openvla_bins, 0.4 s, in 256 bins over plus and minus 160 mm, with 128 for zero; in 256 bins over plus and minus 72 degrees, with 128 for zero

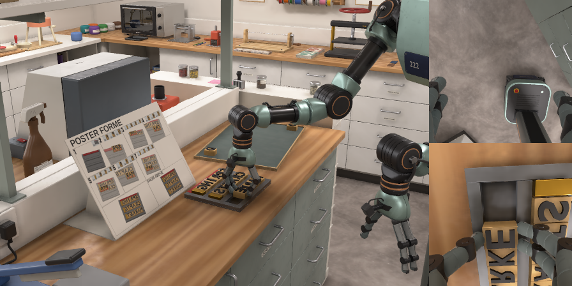R 84 145 1650, 0 93 36, -88 -17 45, 37, tips 0 -27 145, 12 27 146, -12 27 146. L 391 240 1200, 0 93 36, -41 -33 85, 126, tips 0 75 145, 12 -74 147, -12 -74 147. Base. Camera 760, 0 -93 -36

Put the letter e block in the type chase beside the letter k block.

128 129 127 128 128 128 45 128 128 128 128 128 128 128 128 128 128 128 128 128 128 128 255 128 128 128 128 128 128 128 128 128 128 128 128
